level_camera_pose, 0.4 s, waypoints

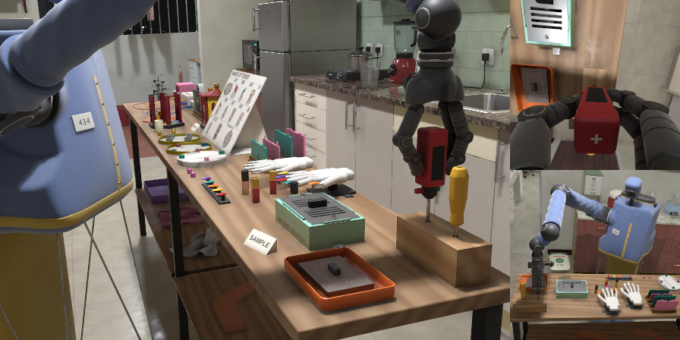R 319 266 1022, 0 100 1, 95 0 32, 36, tips 0 -29 176, 15 29 178, -15 29 178. Base. Camera 1300, -1 25 97, 100 4 0
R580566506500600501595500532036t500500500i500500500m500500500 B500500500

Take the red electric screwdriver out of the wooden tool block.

R578551507499600501595500532021t500528489i500477492m500476492
